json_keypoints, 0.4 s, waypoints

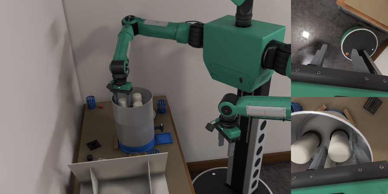R 523 -384 295, 0 0 -100, 49 -87 0, 60. L 465 229 308, 0 0 -100, -38 -93 0, 58. Base. Camera 1319 784 1150, -55 -67 -51, -75 66 -6
{"right": {"points": [522.7, -383.7, 414.9, 503.2, -348.8, 294.9, 542.3, -419.0, 295.0]}, "left": {"points": [464.5, 229.9, 428.4, 449.9, 193.1, 308.6, 479.2, 265.6, 308.3]}, "base": [0.0, 0.0, 0.000]}

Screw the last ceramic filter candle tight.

{"right": {"points": [522.9, -383.7, 415.2, 514.9, -370.7, 295.2, 530.7, -396.8, 295.2]}, "left": {"points": [464.5, 230.0, 428.5, 449.9, 193.2, 308.6, 479.3, 265.7, 308.3]}}
